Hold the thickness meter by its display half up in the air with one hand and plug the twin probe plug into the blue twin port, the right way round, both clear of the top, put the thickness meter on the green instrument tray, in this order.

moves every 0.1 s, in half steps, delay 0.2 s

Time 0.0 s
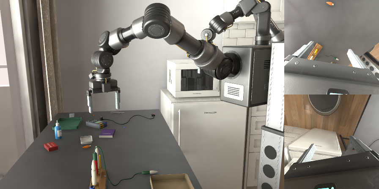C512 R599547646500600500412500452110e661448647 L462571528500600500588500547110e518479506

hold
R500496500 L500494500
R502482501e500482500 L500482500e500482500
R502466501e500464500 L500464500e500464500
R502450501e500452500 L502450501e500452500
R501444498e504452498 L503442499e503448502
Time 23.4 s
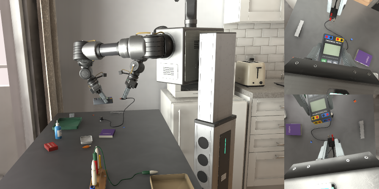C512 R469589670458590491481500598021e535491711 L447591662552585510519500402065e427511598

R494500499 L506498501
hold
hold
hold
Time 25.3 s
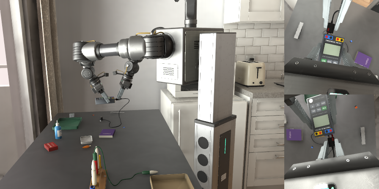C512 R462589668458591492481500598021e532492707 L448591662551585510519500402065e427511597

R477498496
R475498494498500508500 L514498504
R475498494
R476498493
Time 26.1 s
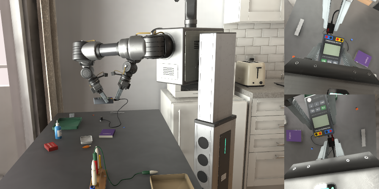C512 R460590668459591492480500598021e531493706 L446591661549586510521499402065e426510597

R505494499499502502500
R504494498
R499496497
hold
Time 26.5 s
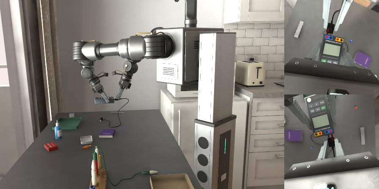C512 R462589669460591493481499598021e531492706 L448591662551585510520499402065e427511597

hold
R501498498499500506500
R507498500498500511500
R513498501
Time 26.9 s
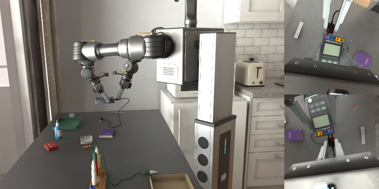C512 R462589669459591492481500598021e532492707 L448591662552585510520499402065e427511598

R517498503
R512498503
R509500501
hold
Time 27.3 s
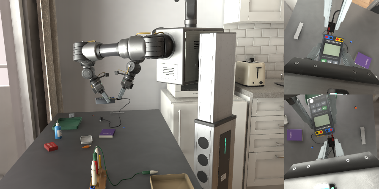C512 R465589669455589492481500598021e534492710 L449591662552585510519499402065e427511598

hold
hold
R495500501498498499500
R490500501
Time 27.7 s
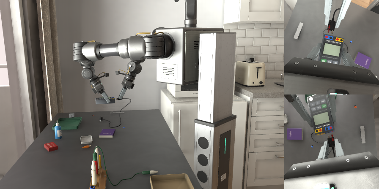C512 R465589669455589492481500598021e534492710 L449591662552585510519499402065e427511598

hold
hold
hold
hold
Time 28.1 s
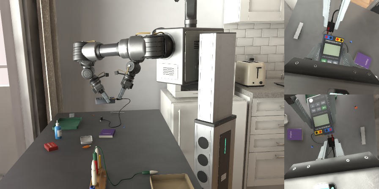C512 R464589669456589491480500598021e534493710 L449591662552585510519499402065e427511598

hold
R500500500
R498500499
R494500499
R492500498499500502500
R489500498
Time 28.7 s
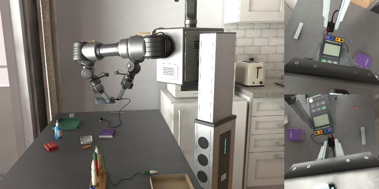C512 R463589669456589491480500598021e534493710 L449591662552585510519499402065e427511598

R488500497500498504500
R486498496
R484498495500500504500
R481498496500500504500
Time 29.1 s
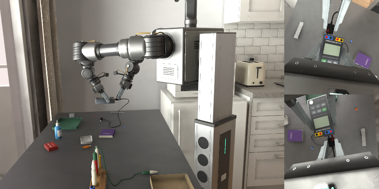C512 R462590669455589490480500598021e533494709 L448591662552585510520499402065e427511597

R480500495499500506500
R480498495
R480498495499500506500
R481498496
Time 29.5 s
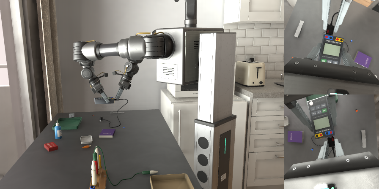C512 R460590668455589490479501598021e533494709 L447591662550586510521499402065e426511597

R486498496499500506500
R494496499500500504500
R503496499500502500500
R511496502502502497500
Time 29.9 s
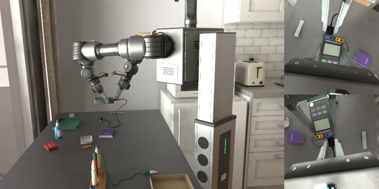C512 R459590668454588489479501598021e532495708 L447591662550586510521499402065e427511597

R513496501502502497500
R509498501
hold
R504500500
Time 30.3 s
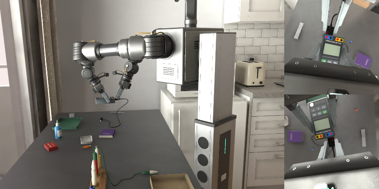C512 R461589668456589491481500598021e532494708 L449591662552585510519500402065e427511598

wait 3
R500498500
R498500499500498500527
hold
R500498500500500500500
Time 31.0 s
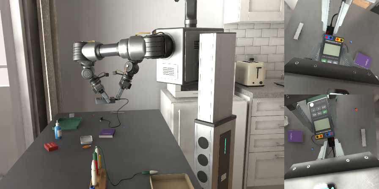C512 R461589668456589491480500598025e532494708 L449591662552585510519500402065e427511598

R500498500
hold
hold
R506494501
R512486503
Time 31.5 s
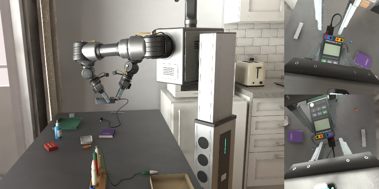C512 R461589668456589491480500598048e532494708 L449591662552585510519499402065e427511598

R526470507
R539456512e524454522
R557446525
R565446535
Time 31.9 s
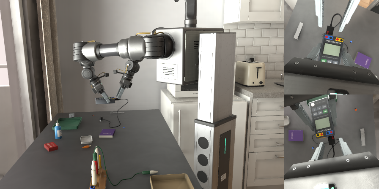C512 R464585669456589491480500598048e536489711 L449591662552585510519499402065e427511598

R562456540 L494498499499496502500
R550470537 L485500498498490503500
R536482529 L471502494497482505500
R524488519 L460504490497476505500
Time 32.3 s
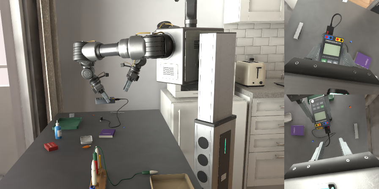C512 R476576676455589491480500598048e546480720 L448591662551585510521499402065e426511597

R511494509 L447504487496470507500
R503498502 L441504486496464507500
L437504485496462507500
L438504486496462507500
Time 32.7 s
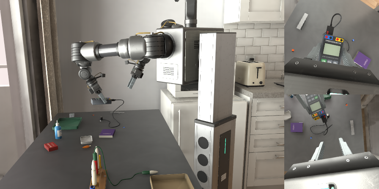C512 R480574679456589491480500598048e549479723 L439592660546587516538498407065e425512591

L438506486498462508500
L437504488499460506500
L438504486500460504500
L437504485500460504500
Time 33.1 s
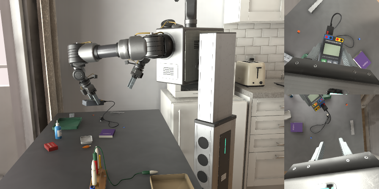C512 R480574679456589491480500598048e549479723 L426594658536590526562498421065e423513583

L437504485500460504500
L437504488501460503500
L437504488503460502500e498506468
L438506486504462500500e499506471
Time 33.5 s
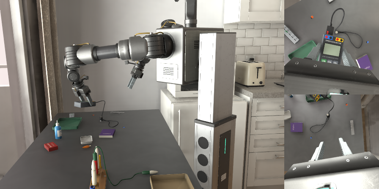C512 R480574679456589491480500598048e549479723 L414595655525591534581500441065e422515577

L439508485504462500500e498506473
L438510486504460500500
L440514487507460500500
L443520487507460500500
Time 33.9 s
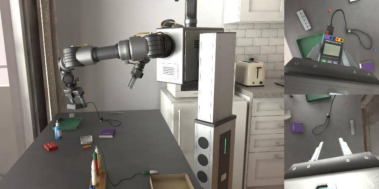C512 R480574679456589491480500598048e549479723 L401597652514590542594501466065e422517572

L449530488508462498500
L452538490510464499500
L463556492508470498500
L474568493507478500500
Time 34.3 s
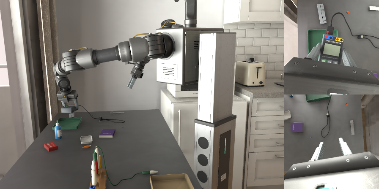C512 R480574679456589491480500598048e549479723 L390602650503587549600501493065e422523568

L488568497504488500500
L496558500
L502544501
L502532501
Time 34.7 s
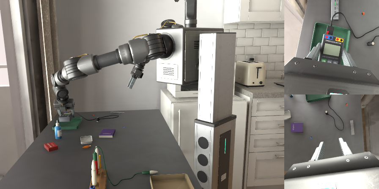C512 R480574679456589491480500598048e549479723 L385615649497585553600500506065e425532569

L503522499
L502512501
L501506498
hold
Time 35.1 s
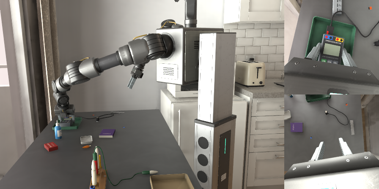C512 R480574679456589491480500598048e549479723 L385621649497585553600500506065e426534571

L501500498498500499500
hold
hold
hold
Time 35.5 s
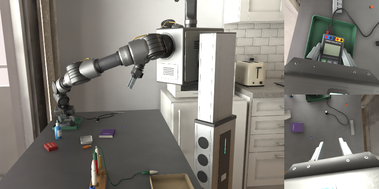C512 R480574679456589491480500598048e549479723 L385622649497585553600500506065e426535572

L500500500500500500525
hold
hold
hold
hold
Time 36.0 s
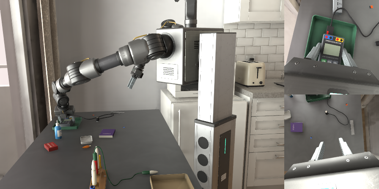C512 R480574679456589491480500598048e549479723 L385622649497585553600500506080e426535572

hold
L501496498
L501488494
L502474485
L504456474
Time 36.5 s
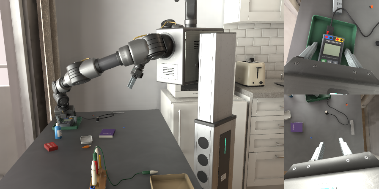C512 R480574679456589491480500598048e549479723 L385622649497585553600500506090e426535571

L502436469
L501420468
L501416475e490448454
L503428483
